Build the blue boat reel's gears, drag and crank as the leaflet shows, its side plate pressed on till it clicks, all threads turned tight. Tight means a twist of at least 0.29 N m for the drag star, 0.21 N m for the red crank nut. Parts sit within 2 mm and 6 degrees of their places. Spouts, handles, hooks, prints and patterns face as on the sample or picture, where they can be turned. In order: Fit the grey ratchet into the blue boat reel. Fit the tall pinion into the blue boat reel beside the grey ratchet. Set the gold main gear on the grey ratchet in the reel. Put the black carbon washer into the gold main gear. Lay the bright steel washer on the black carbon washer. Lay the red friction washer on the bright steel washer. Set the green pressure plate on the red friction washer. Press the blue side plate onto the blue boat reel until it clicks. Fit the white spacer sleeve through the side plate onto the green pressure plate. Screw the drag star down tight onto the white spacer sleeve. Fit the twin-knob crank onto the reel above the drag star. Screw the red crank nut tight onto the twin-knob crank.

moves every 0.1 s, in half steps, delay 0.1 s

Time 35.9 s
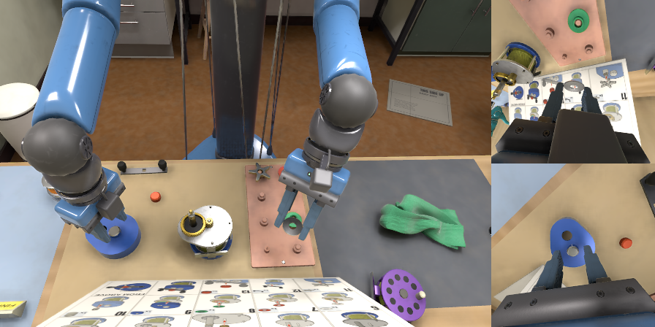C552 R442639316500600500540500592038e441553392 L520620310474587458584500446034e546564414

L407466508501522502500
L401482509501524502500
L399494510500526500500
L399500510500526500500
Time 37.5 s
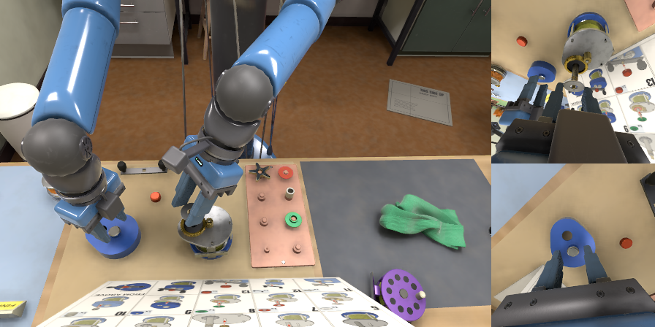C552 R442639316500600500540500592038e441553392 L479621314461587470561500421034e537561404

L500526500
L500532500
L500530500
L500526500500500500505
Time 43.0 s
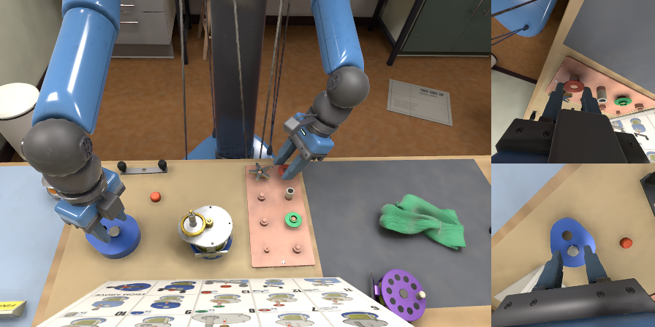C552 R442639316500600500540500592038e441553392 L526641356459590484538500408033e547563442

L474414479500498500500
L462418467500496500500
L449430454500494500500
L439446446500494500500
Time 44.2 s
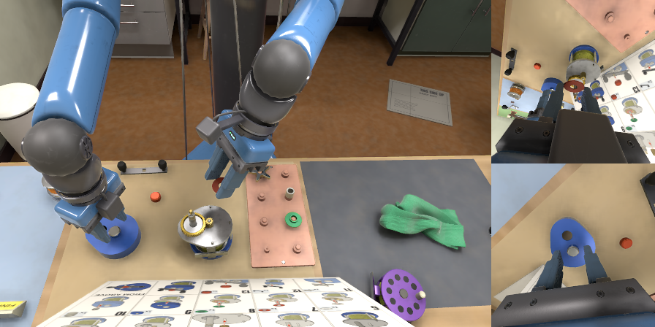C552 R442639316500600500540500592038e441553392 L485616321463590478551500414033e539562407

L452508459498496501500
L474510479500496500500
L491506494
L499500498
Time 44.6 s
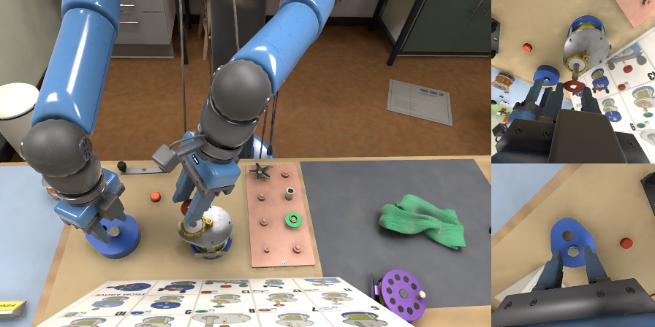C552 R441639316500600500540500592038e441553392 L478618314463590477554500416033e535560400

hold
hold
L503510501
L504520502
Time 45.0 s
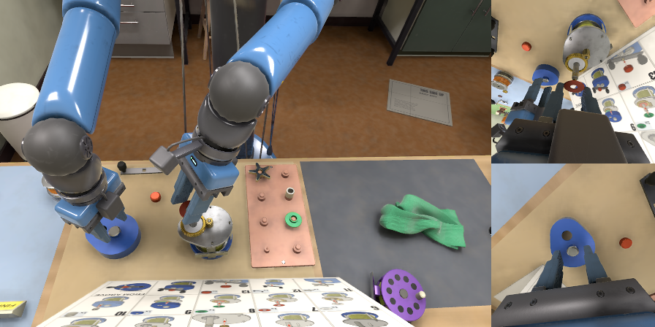C552 R442639316500600500540500592038e441553392 L478618314463590477554500416033e535560400

L502524503
L500522500
L500526500
L501530502
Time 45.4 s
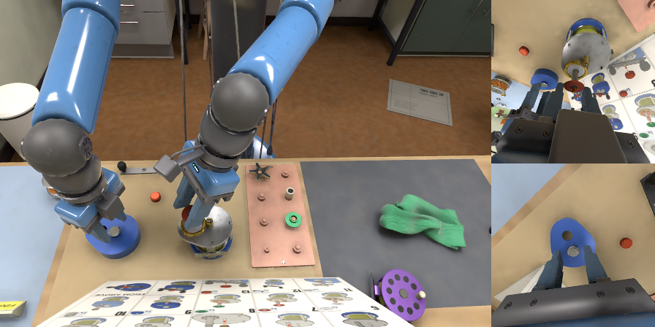C552 R442639316500600500540500592038e441553392 L478623314463590477554500416033e535560399

L500530500
L500528500500500500506
L500516500
hold
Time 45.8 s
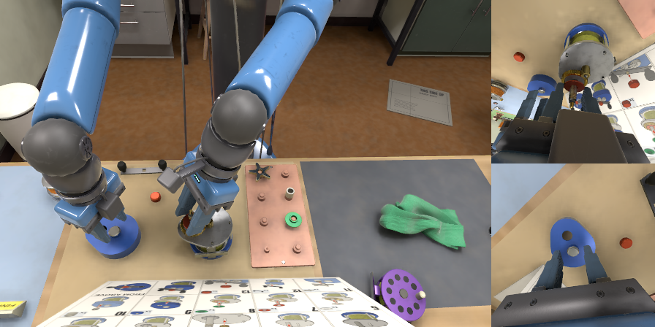C552 R442639316500600500540500592038e441553392 L478630315463590477554500416033e534560398

hold
L501500502
hold
hold
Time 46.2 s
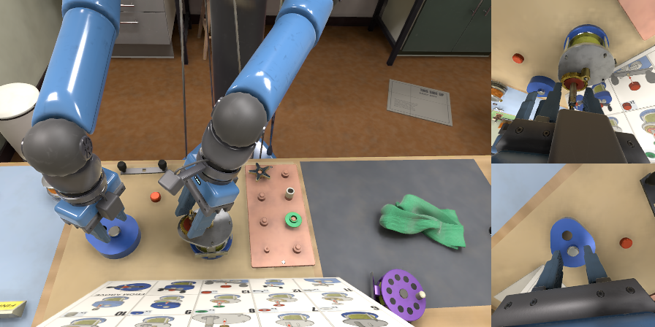C552 R442639316500600500540500592038e441553392 L479630315463590477554500416039e534560399

hold
L500482500
L506464501500498500490
L528444506500492500500
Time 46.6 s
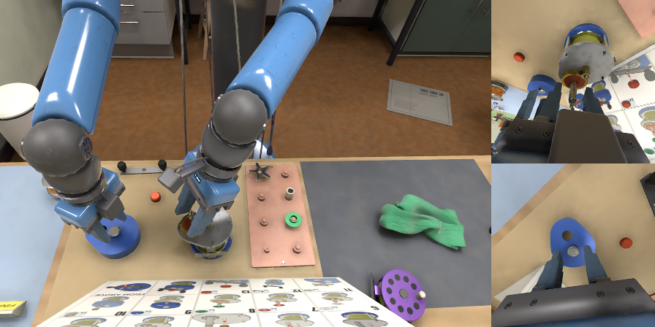C552 R442639316500600500540500592038e441553392 L479626315463590476554500416039e535560400

L550434511500482500500
L574444514499474498500
L593462519499468498500
L603482519500466500500
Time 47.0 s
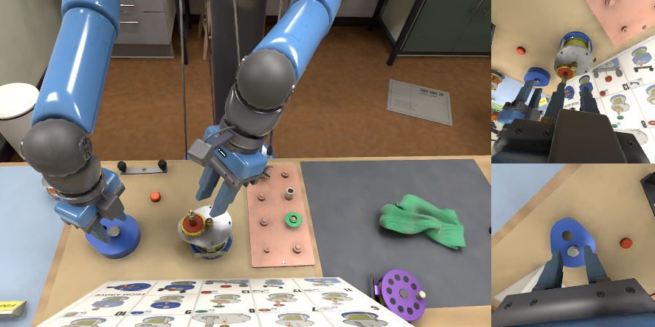C552 R442639316500600500540500592038e441553392 L494614318469590470568499427029e541563410

L606496520500464500500
L603510519498464501500
L600524519497464502500
L589546516497468502500
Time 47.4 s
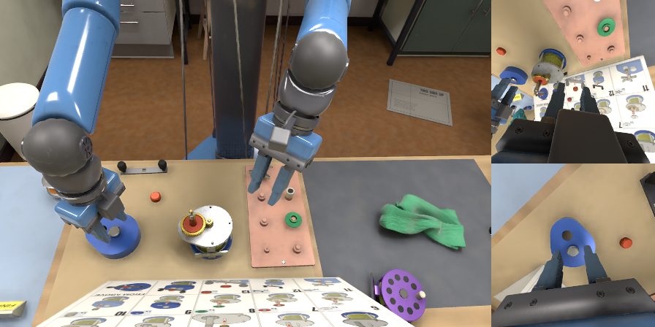C552 R442639316500600500540500592038e441553392 L517616322476589461585500448029e547565423

L574566514497474502500
L553582511496482500500
L532588505497490499500
L516572502500494500500
